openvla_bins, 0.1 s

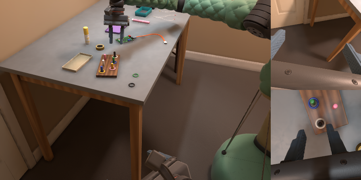R -90 -231 1101, -5 95 31, -99 -9 13, 39. L -7 175 508, -58 -4 82, 76 -38 52, 110. Camera 591, 0 -79 -62

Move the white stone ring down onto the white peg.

125 134 129 128 128 128 91 128 128 128 128 128 128 255
